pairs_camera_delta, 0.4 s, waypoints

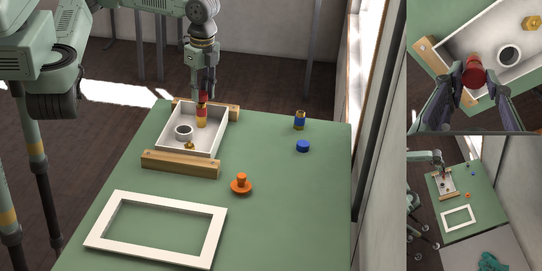R -5 -118 1433, -1 83 56, -73 38 -57, 34. Base. Camera 827, 1 -83 -57

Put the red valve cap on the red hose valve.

position x=+0 y=+10 z=+6 rotation rx=+0.0 ry=-4.4 rz=-3.4 grip=-32 | base forward=+0 left=+0 turn_left=+0.0
